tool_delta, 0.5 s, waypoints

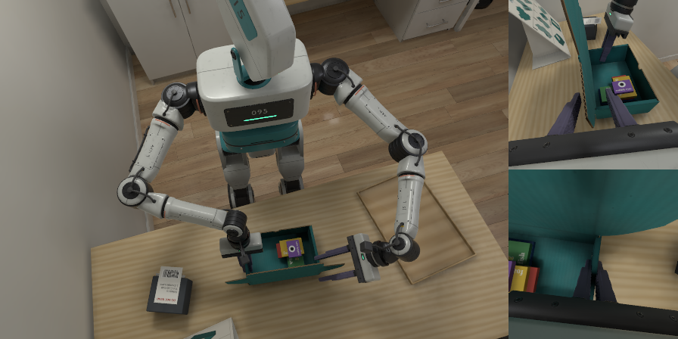R -107 1138 171, 5 94 -33, -99 1 -13, 9. L 131 1043 151, -77 64 -10, -13 0 99, 53. Base. Camera 1174, -7 90 43, 100 7 0

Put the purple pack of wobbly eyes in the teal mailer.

R499500503500500500492 L501500522501509500500 B500500500
